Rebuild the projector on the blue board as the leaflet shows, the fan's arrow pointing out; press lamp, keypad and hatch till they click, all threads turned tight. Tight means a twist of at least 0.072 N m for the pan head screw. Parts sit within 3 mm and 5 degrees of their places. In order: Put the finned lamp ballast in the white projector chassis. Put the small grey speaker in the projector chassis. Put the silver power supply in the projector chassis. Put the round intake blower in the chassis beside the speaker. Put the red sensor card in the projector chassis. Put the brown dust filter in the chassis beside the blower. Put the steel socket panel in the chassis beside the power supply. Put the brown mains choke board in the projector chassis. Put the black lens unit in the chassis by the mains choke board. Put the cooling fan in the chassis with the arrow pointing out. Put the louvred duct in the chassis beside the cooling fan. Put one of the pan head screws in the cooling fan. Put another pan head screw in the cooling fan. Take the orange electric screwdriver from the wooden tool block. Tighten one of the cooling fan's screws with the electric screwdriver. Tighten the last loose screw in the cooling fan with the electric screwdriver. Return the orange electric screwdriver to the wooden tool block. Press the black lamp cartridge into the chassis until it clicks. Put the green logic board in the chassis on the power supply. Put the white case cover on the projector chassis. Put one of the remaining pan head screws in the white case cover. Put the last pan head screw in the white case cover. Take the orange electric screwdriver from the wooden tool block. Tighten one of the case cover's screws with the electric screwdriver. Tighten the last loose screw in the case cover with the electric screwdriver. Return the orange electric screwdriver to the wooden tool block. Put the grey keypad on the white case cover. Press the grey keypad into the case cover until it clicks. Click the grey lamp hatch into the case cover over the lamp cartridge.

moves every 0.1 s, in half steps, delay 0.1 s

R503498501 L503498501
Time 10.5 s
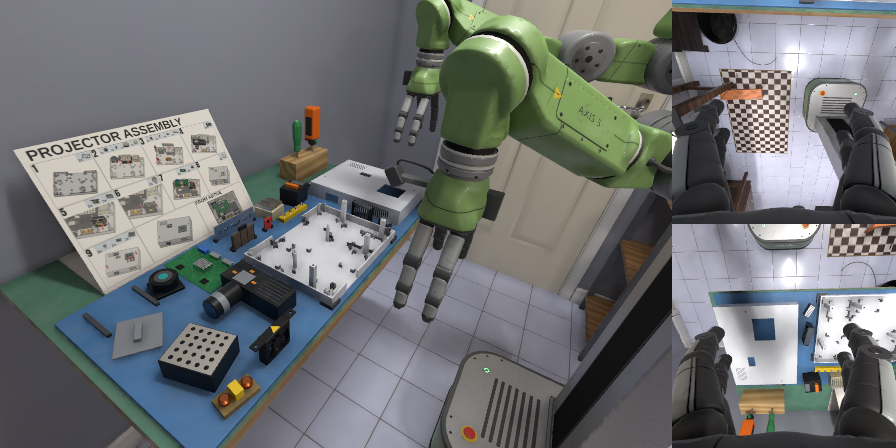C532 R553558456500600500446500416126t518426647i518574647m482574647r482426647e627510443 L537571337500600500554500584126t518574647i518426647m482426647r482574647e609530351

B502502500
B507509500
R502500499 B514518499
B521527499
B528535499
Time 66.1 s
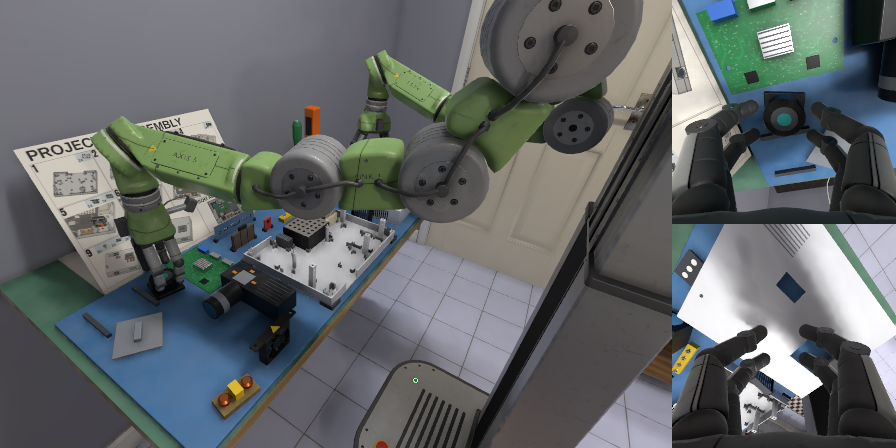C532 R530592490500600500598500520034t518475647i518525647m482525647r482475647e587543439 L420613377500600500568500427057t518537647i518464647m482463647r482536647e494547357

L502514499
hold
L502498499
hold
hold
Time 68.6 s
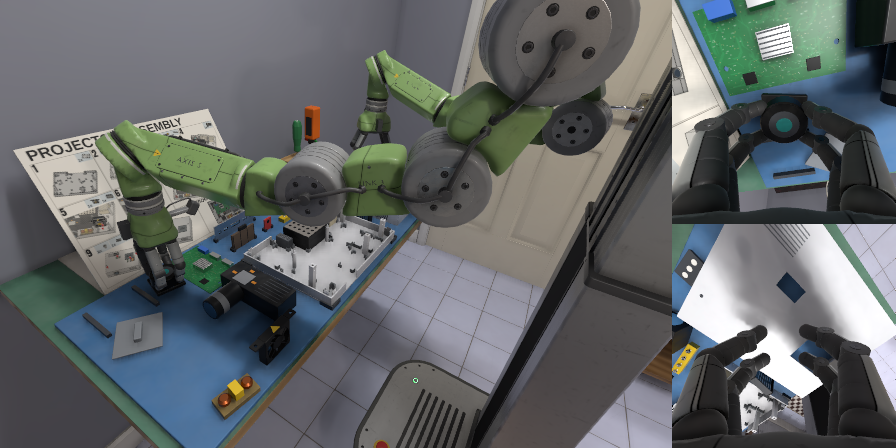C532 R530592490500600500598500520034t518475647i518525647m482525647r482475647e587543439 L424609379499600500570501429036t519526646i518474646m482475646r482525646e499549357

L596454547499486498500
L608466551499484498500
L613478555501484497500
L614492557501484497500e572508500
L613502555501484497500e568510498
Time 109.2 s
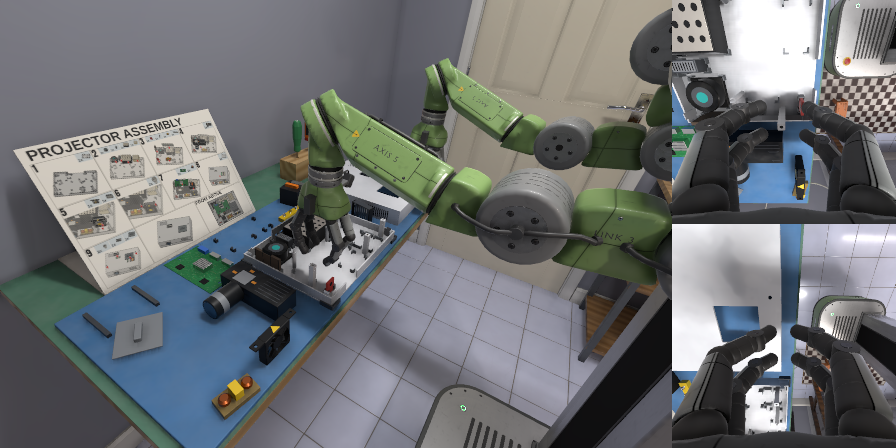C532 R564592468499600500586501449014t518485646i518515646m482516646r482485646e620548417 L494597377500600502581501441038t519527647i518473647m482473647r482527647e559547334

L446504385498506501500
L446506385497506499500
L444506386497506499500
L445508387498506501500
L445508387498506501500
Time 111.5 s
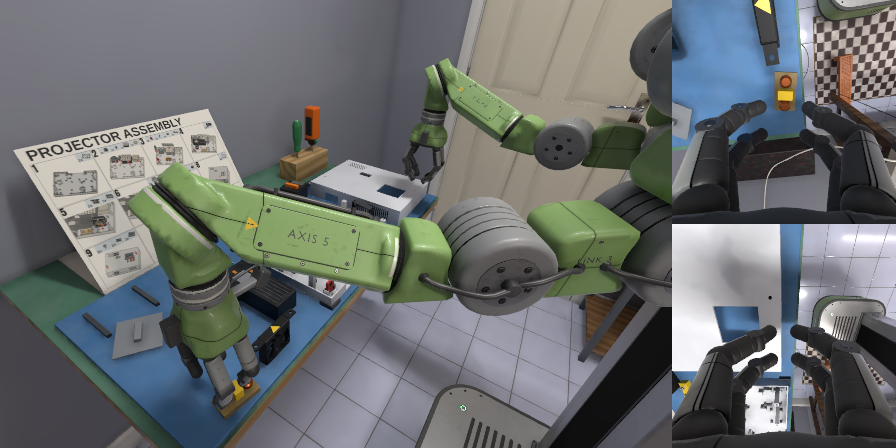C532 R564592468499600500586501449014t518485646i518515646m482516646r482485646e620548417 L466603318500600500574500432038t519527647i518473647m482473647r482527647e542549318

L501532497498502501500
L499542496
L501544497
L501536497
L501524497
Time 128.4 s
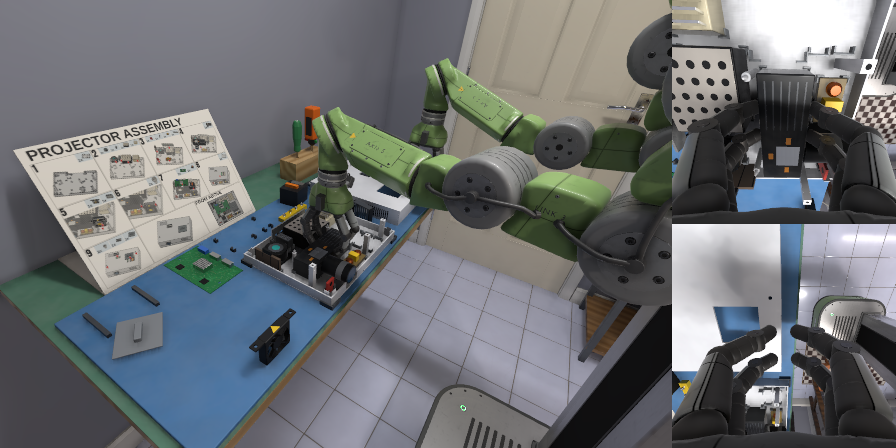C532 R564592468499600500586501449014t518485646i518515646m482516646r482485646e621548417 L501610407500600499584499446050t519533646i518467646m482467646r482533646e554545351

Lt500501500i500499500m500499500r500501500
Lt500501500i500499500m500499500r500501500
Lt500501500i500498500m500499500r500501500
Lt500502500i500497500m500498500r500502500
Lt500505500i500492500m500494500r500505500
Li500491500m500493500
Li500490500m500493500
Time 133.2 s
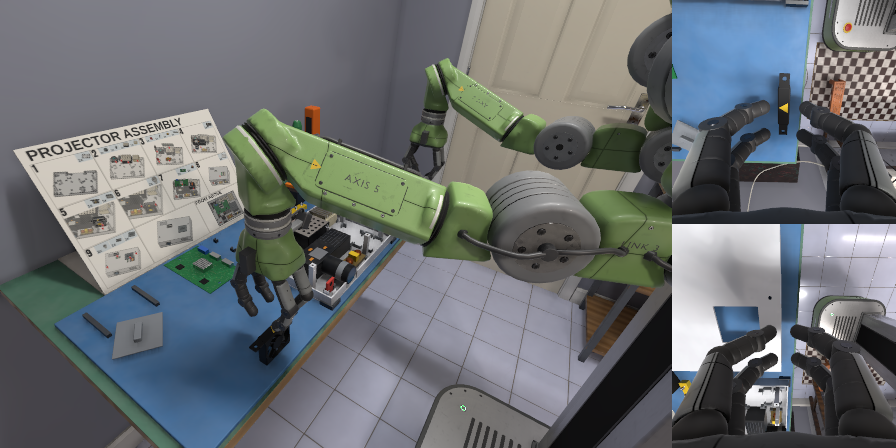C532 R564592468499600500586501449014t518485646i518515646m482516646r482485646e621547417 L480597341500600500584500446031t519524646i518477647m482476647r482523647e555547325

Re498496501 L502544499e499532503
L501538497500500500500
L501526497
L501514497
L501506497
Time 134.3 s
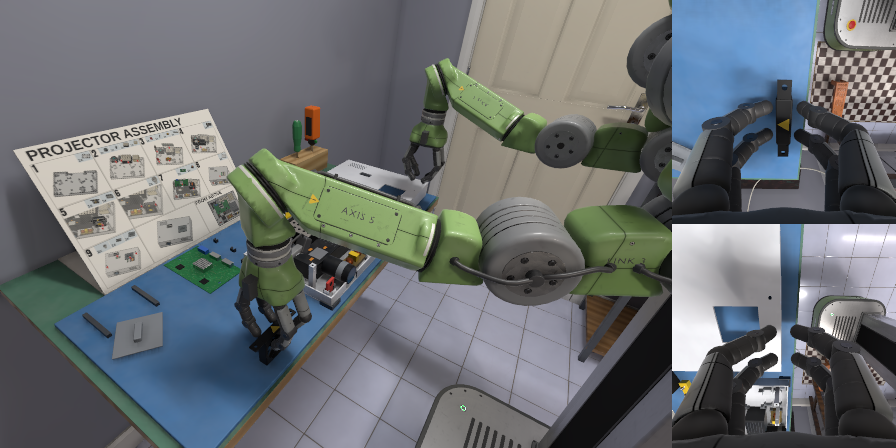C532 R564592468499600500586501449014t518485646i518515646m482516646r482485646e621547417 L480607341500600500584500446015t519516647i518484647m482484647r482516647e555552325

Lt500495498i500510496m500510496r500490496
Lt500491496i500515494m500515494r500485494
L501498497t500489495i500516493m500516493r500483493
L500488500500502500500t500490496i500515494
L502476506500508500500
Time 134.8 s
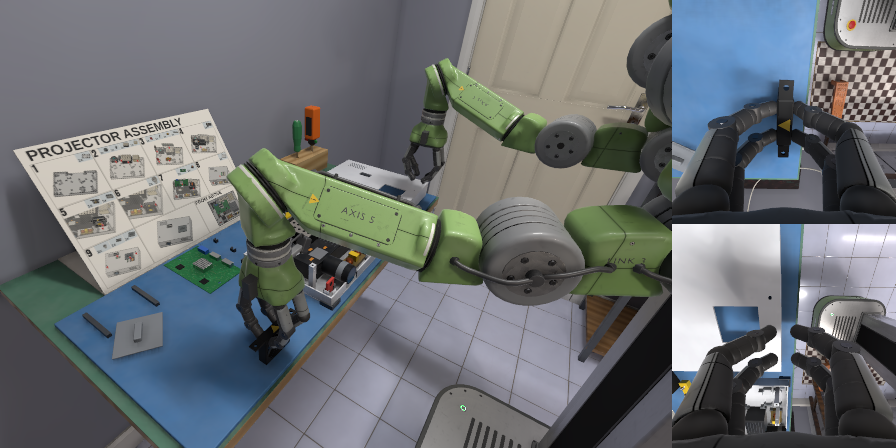C532 R564592468499600500586501449014t518485646i518515646m482516646r482485646e621547417 L480606342500600500583500445013t519515646i518486646m482486646r482515646e555552325

L502460525500522500500
L505450547500540500500
L506446568500560500500
L509450580502572499500
L513452585502578499500
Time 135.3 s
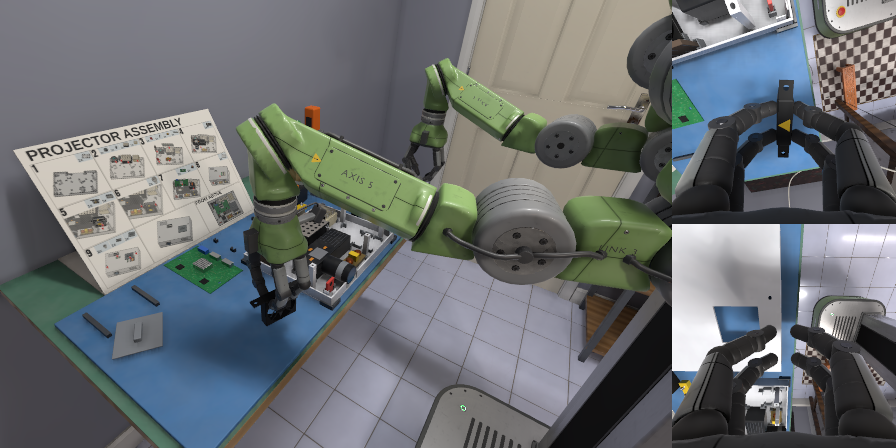C532 R564592468499600500586501449014t518485646i518515646m482516646r482485646e621547417 L481594356500600500553500415013t519515646i518486646m482486646r482515646e553546330

L516454583502578499500
L522460581500578500500
L525468579500578500500
Re499498503 L529484574502578499500e494504535
L533500572502578499500e499512534
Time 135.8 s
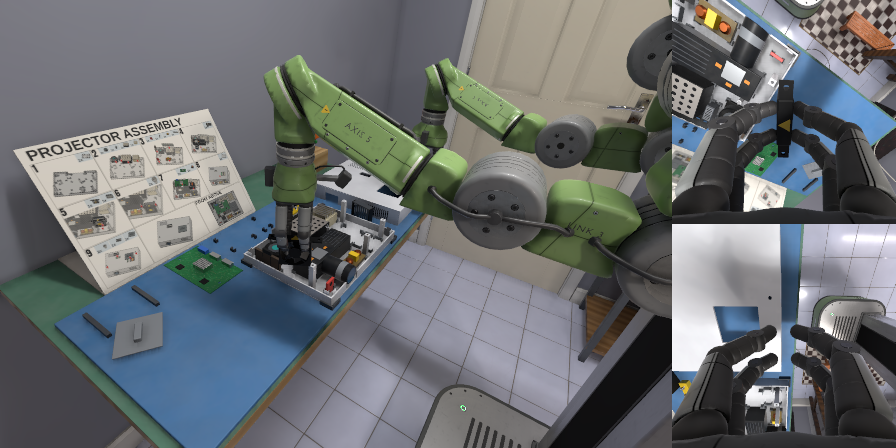C532 R564592468499600500586501449014t518485646i518515646m482516646r482485646e621547417 L487585378500600500483500401013t519515646i518486646m482486646r482515646e551543339

L536508570500578500500e508504531
L541510566500578500500e510506529
L547508565502578499500
L549506561502578499500
L553502559502578499500e518500524
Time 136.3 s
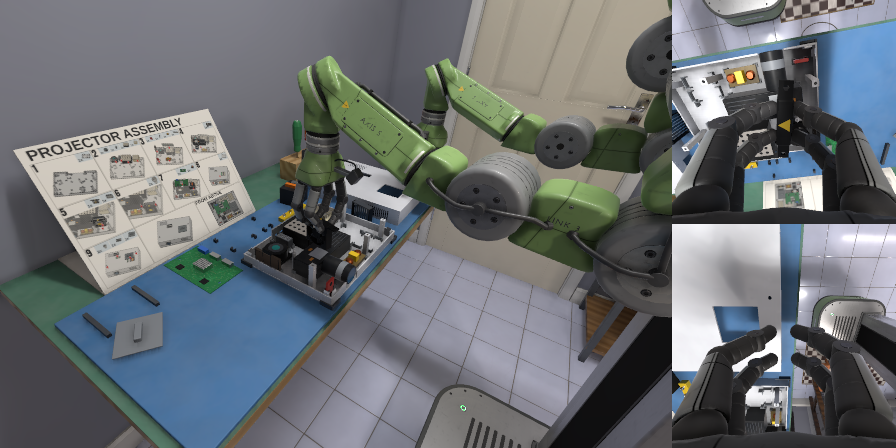C532 R564592468499600500586501449014t518485646i518515646m482516646r482485646e621547417 L498587397500600499421500438013t519515646i518486646m482486646r482515646e553546347

Re499496503 L558502555502578499500e518504524
Re498504504 L562504555500578500500e521502522
L564504551501578502500e525502520
L569502548502578499500
L573504546502576499500
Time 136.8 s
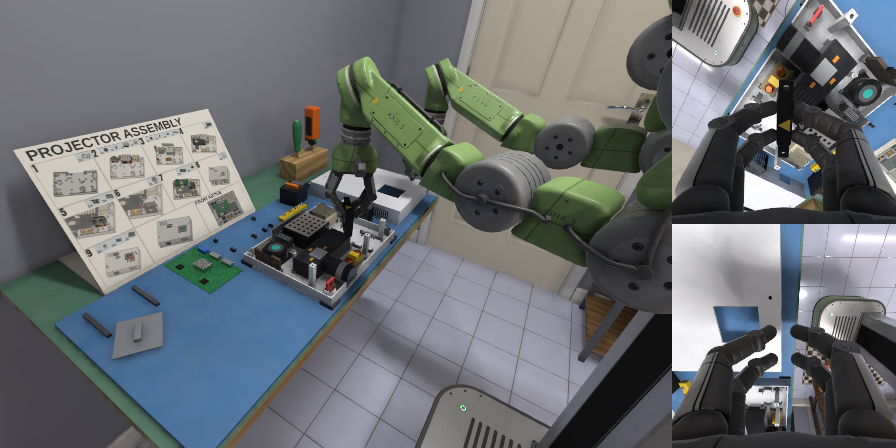C532 R564592468499600500586501449014t518485646i518515646m482516646r482485646e621548417 L515588412500600499400500507013t519515646i518486646m482486646r482515646e560546352

L572508541502572499500
L565514534502564499500
L546528523500546500500
L527540511500526500500
L511538502502510499500
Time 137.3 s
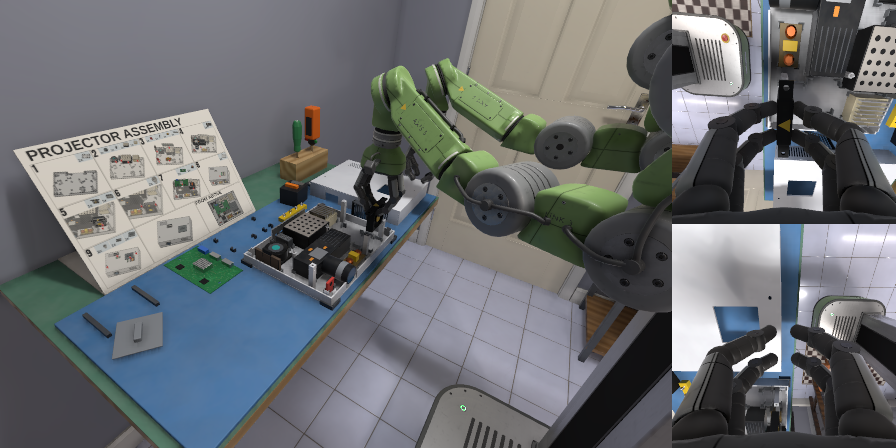C532 R564592468499600500586501449014t518485646i518515646m482516646r482485646e621547417 L529594420500600499416500554013t519515646i518486646m482486646r482515646e565552354

L504526499
L501514497
hold
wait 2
L501500497
L501504497501498502500
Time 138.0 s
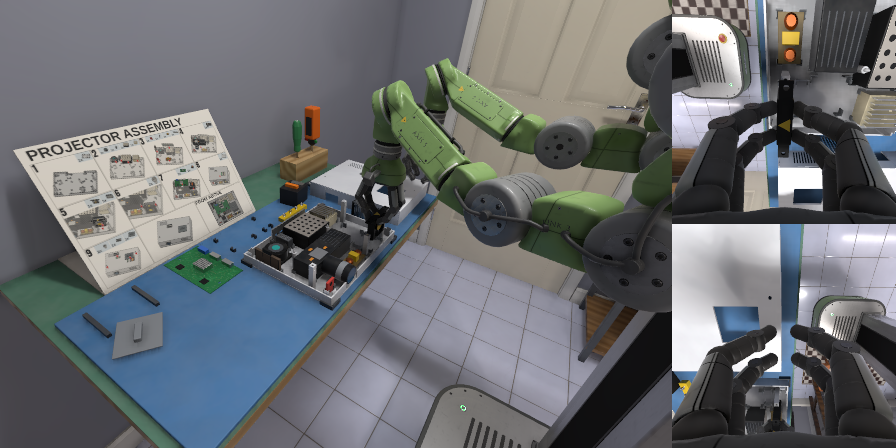C532 R564592468499600500586501449014t518485646i518515646m482516646r482485646e621547417 L530598420500600500416500554013t519515646i518486646m482486646r482515646e565555354

L501510497
L499516496501498502500
L499518496
L501522497501500502500
L501522497
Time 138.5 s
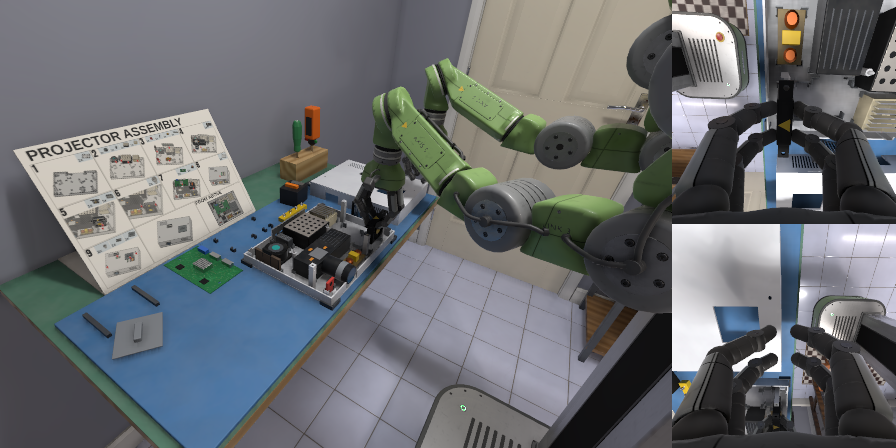C532 R564592468499600500586501449014t518485646i518515646m482516646r482485646e621547417 L530602420499600501415499553013t519515646i518486646m482486646r482515646e566557353

L501520497
L501514497
L501508497
hold
L501500497
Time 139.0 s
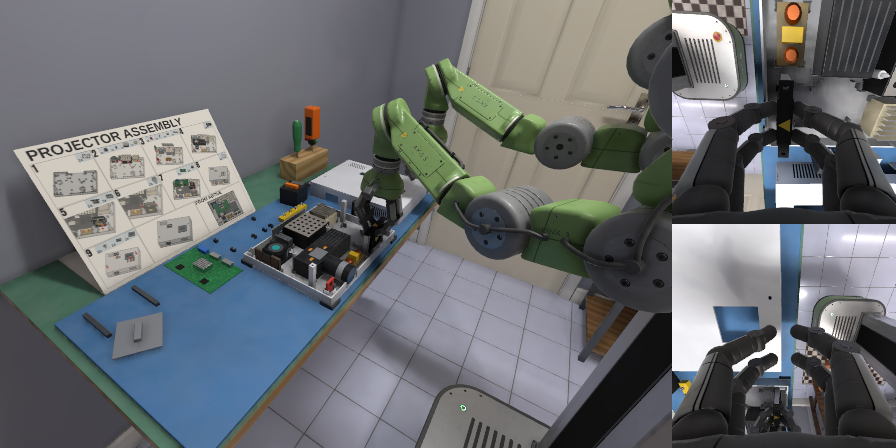C532 R564592468499600500586501449014t518485646i518515646m482516646r482485646e621547417 L530607420498600501416498553013t519515646i518486646m482486646r482515646e566559352

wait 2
Lt500493498i500511496m500511496r500487495
Lt500498499i500504499m500504499r500496499
Lt500501500i500499500m500499500r500501500
Lt500501500i500499500m500499500r500501500
Lt500501500i500498500m500498500r500502500
Lt500502500i500498500m500498500r500502500
Lt500504500i500496500m500496500r500504500
Li500496500m500496500
Li500496500m500496500r500503500
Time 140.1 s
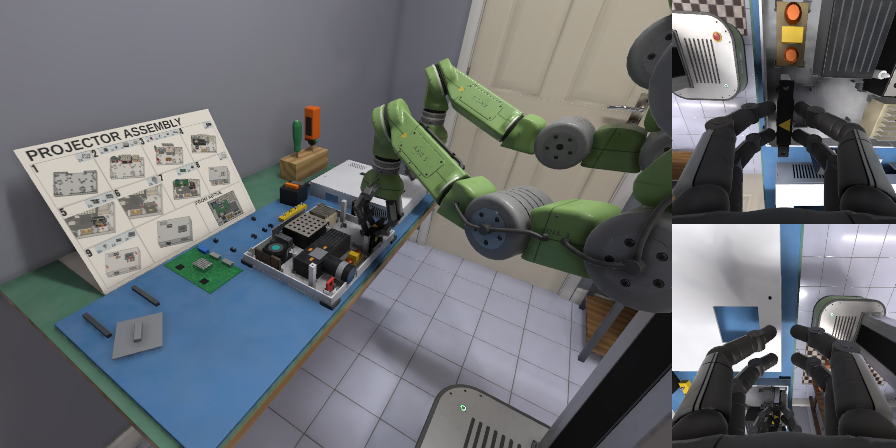C532 R564592468499600500586501449014t518485646i518515646m482516646r482485646e621547417 L530606420498600501416498553023t519521646i518481646m482481646r482520646e566559352

Lt500501500i500497500r500502500
Lt500501500m500498500r500502500
L501492497
L501484497i500499500
L501466497
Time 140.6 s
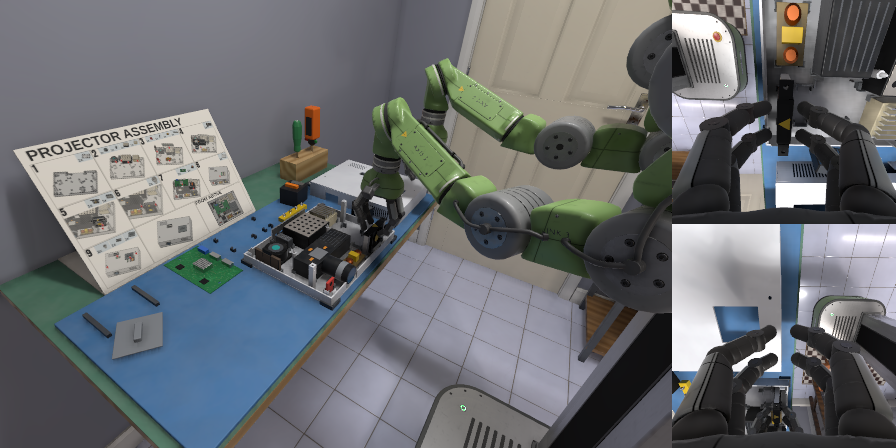C532 R564592468499600500586501449014t518485646i518515646m482516646r482485646e621547417 L529605420498600501416498553028t519522646i518478646m482478646r482522646e566559352

L501452497
L499452498
L501466497
L501482497
L501494497
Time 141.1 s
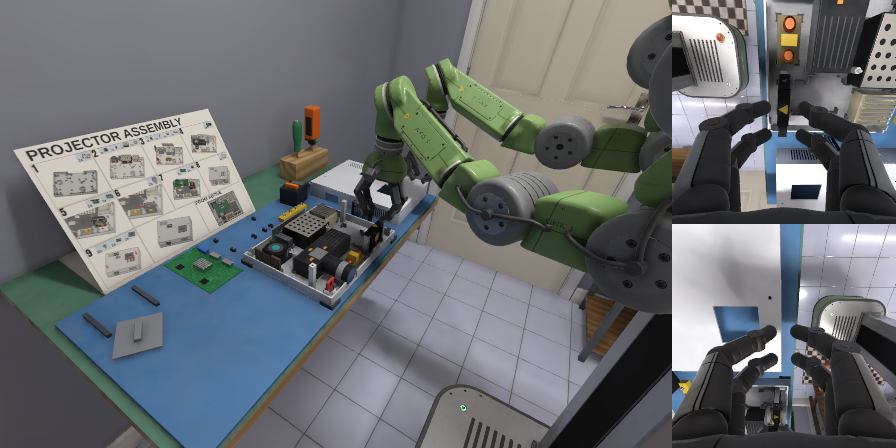C532 R564592468499600500586501449014t518485646i518515646m482516646r482485646e621547417 L529595420498600501415498553028t519522646i518478646m482478646r482522646e565553353

hold
hold
R491502494500502500500t500496500i500504500m500503500r500497500 L492498484500496500500
R478508488500504500500t500491500i500509500m500509500r500491500 L483496466500492500500
R460514479500506500500t500486500i500514500m500514500r500486500 L467496438500486500500
R443516471500508500500t500484500i500517500m500517500r500483500 L454496415499478498500
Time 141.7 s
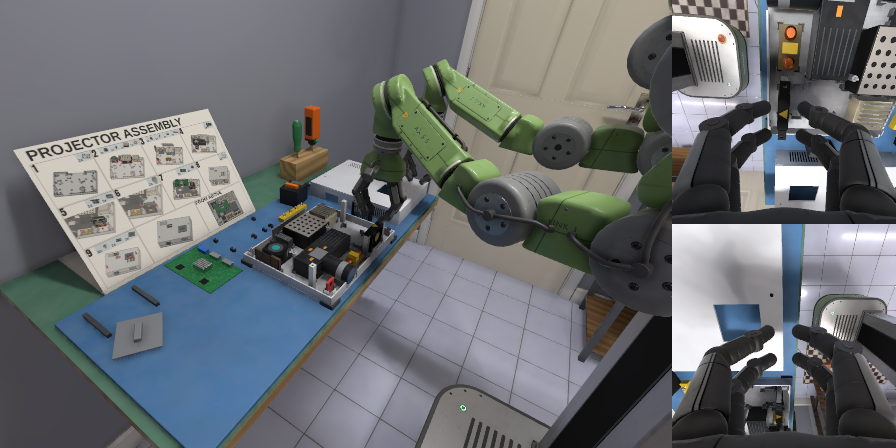C532 R561593466500600500585500447026t518478646i518520646m482521646r482479646e618549418 L527595416498600501413498550028t519522646i518478646m482478646r482522646e565554349

R433514467501510502500t500483500i500518500m500518500r500482500 L444496400499474498500
R429512468501512502500t500483500i500519500m500518500r500482500 L441494395499474498500
R428510466501512502500t500487500i500514500m500514500r500486500 L440494394499472498500
R428506466501512502500 L442494392499472498500
R428502466501512502500i500504500r500496500 L442496392499472498500
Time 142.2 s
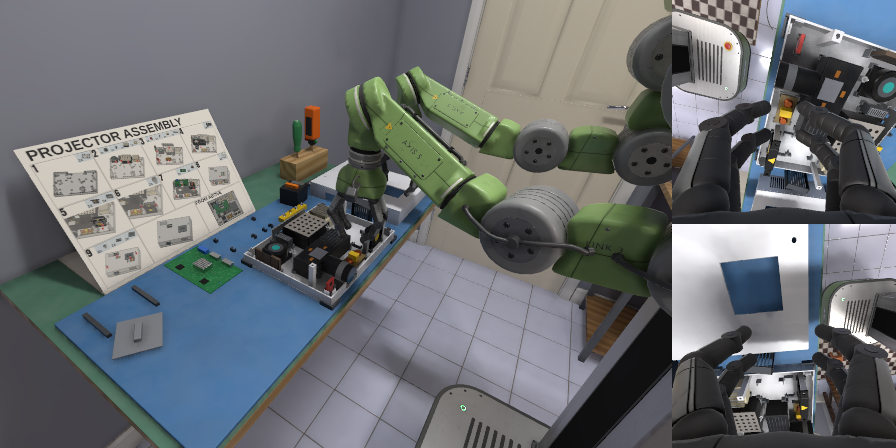C532 R543597458500600500579500439076t518454647i518546647m482546647r482455647e606551420 L512593390500600501404499528028t519522646i518478646m482478646r482522646e565553336

R427500464500510500500 L440496394497472499500
R428500466500510500500 L442494397497474499500
R433500470501510502500 L448494405498476501500
R451498477502508503500 L461496430498482501500
R470498484499506503500 L477498453498488501500
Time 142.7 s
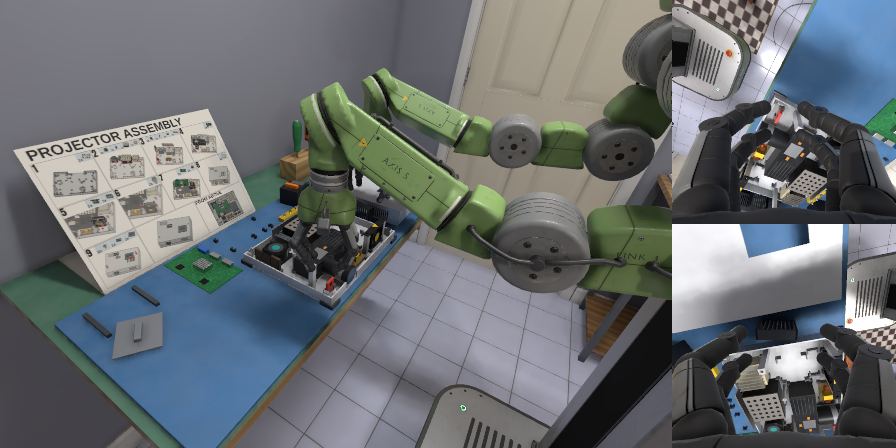C532 R524598450501600500573500432080t518452647i518548647m482548646r482452647e593549420 L497592364500600501400500504028t519522646i518478646m482478646r482522646e562552329

R486498490 L490498478
hold
R501498497501500502500
L501500497
R502500499
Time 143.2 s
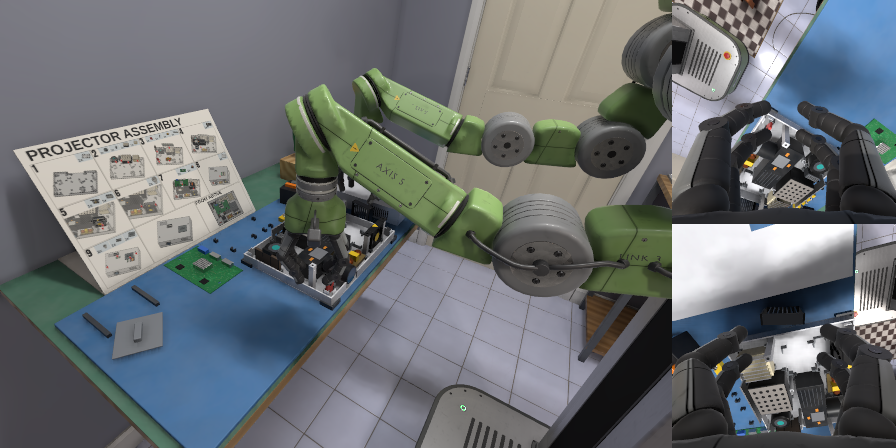C532 R521597449500600500572500430080t518452647i518548647m482548646r482452647e592549420 L495592360500600500400500501028t519522646i518478646m482478646r482522646e562552329

R500508500
R500518500
R500532500
R502542499
R501542497
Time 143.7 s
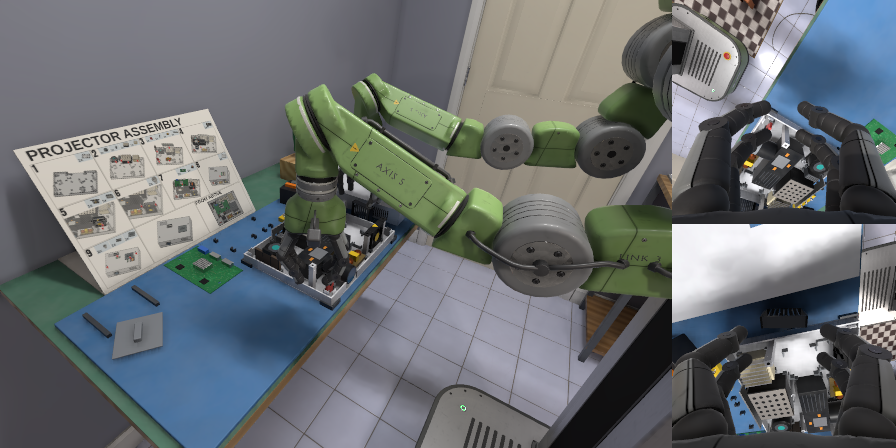C532 R521603449500600500572500430080t518452647i518548647m482548646r482452647e592552420 L495592360500600500400500501028t519522646i518478646m482478646r482522646e562552329

R501538497
R501526497
R501512497
R501504497
hold
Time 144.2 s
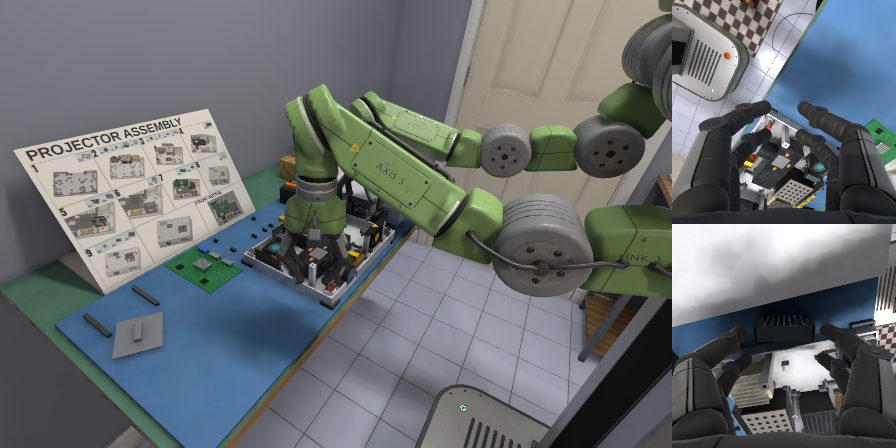C532 R521610449500600500572500430080t518452647i518548647m482548646r482452647e592555420 L495592360500600500400500501028t519522646i518478646m482478646r482522646e562552329

hold
hold
R501492497
R501484497
R501472497
R501462497
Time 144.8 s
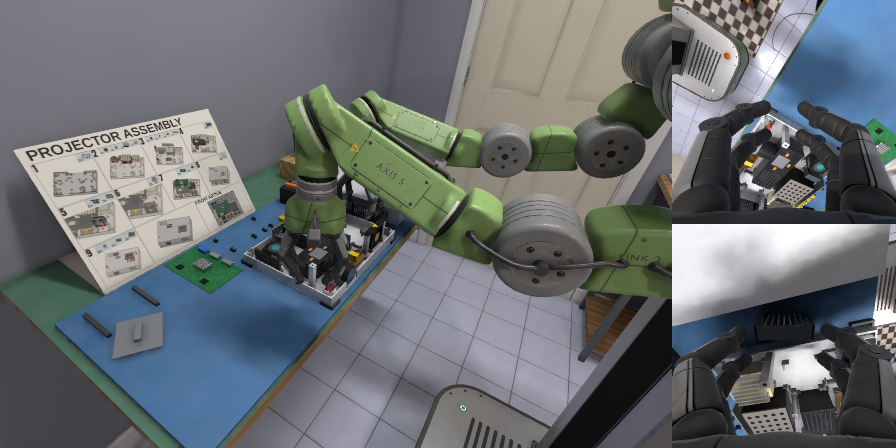C532 R521608449500600500572500430080t518452647i518548647m482548646r482452647e592554420 L495592360500600500400500501028t519522646i518478646m482478646r482522646e562552329

R502456499
R501456497
R501466497
R501480497
R501490497
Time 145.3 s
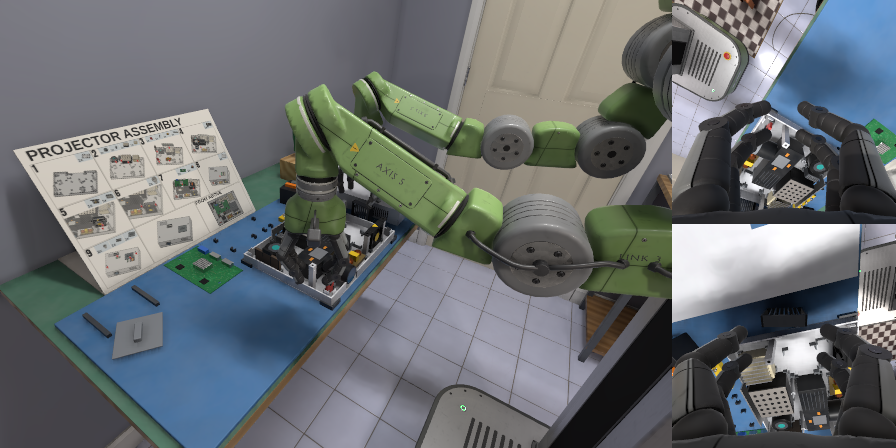C532 R521598449499600500572501430080t518452647i518548647m482548646r482452647e591549420 L495592360500600500400500501028t519522646i518478646m482478646r482522646e562552329

R501496497
hold
hold
R501508497
R501518497500502500500
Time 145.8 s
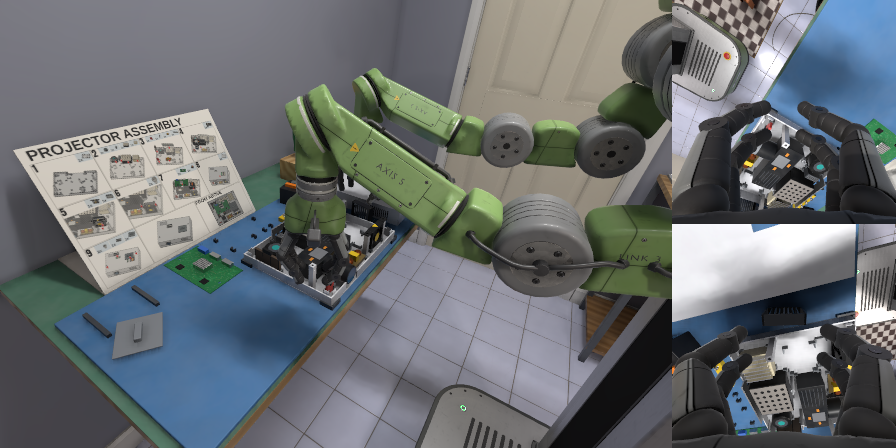C532 R521599449500600500572500430080t518452647i518548647m482548646r482452647e591549420 L495592360500600500400500501028t519522646i518478646m482478646r482522646e562552329

R502532496
R502542496
R502544496
R501536497
R499524498
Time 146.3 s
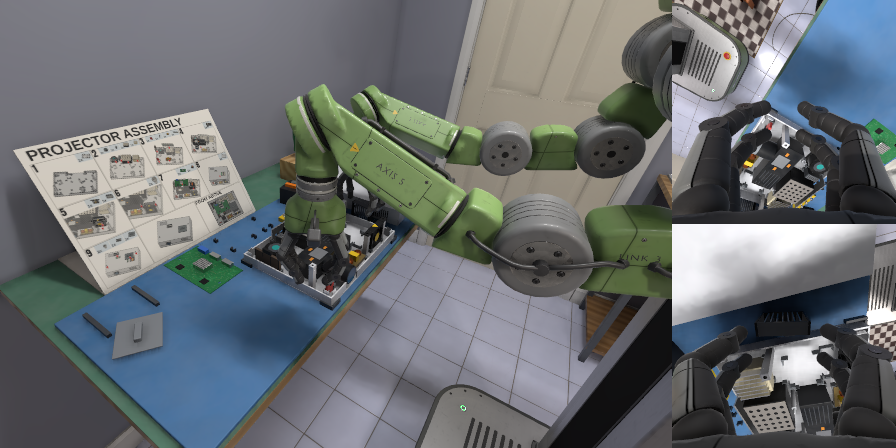C532 R521608449500600500571500430080t518452647i518548647m482548646r482452647e592554420 L495592360500600500400500501028t519522646i518478646m482478646r482522646e562552329

R502512499
R502504499
hold
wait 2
Rt500506500i500495500m500494500r500505500
Rt500512500i500489500m500488500r500511500
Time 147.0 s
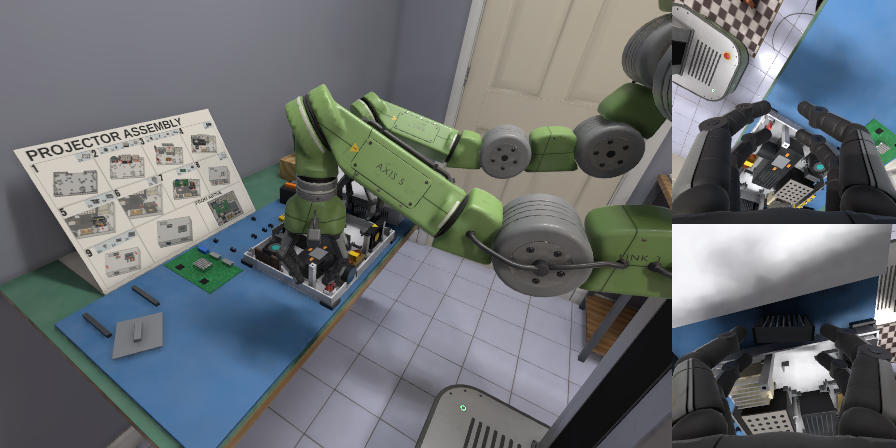C532 R521610449500600500571500430078t518454647i518547647m482547646r482453647e592555420 L495592360500600500400500501028t519522646i518478646m482478646r482522646e562552329

Ri500488500r500511500
Rt500503500i500494500m500494500r500506500
Rt500507499i500489499m500489499r500511499
Rt500512498i500483497m500484497r500516497
R501492497i500483497
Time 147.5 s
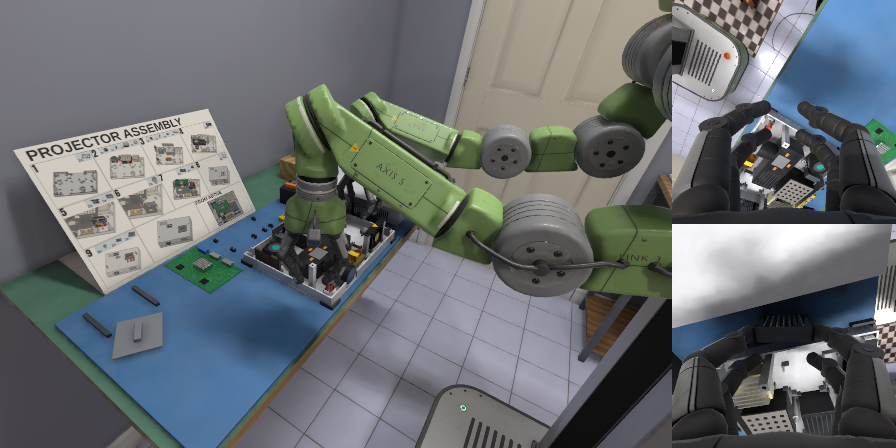C532 R521610449500600500571500430059t518463647i518538647m482529645r482470646e592555420 L495592360500600500400500501028t519522646i518478646m482478646r482522646e562552329

R501480497t500514498i500482497m500490498r500510498
R501462494500502500500t500511498i500486498m500499500r500501500
R502444492502508499500t500508499i500489499m500504502r500495502
R499438484502524499500t500507499i500491499m500507502r500492502
R499446472500544500500t500506499i500493499m500507501r500493501
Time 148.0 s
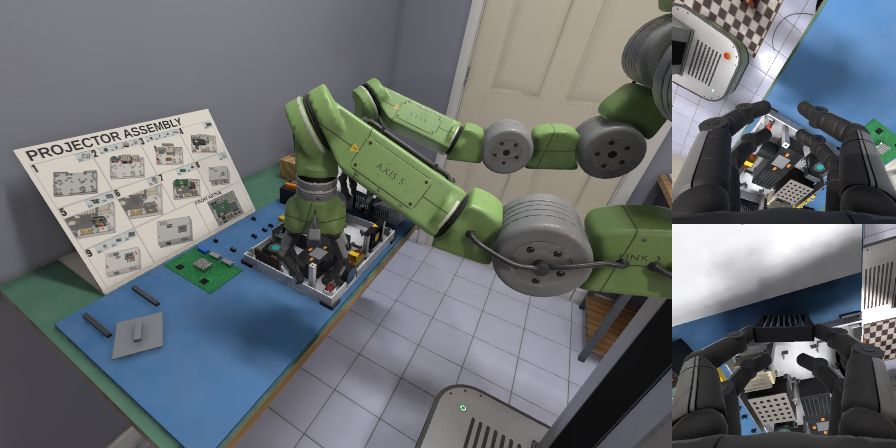C532 R521598447500600501562501421060t518463647i518539647m482526645r482473646e592551419 L495592360500600500400500501028t519522646i518478646m482478646r482522646e562552329

R498458461500562500500t500505500i500494499m500506501r500494501
R497468454500574500500t500504500m500505501
R497478452499578498500i500494500m500504501r500497501
R497484452499578498500t500503499r500498500
R498490453500578500500i500495500m500502500r500498500e499502484
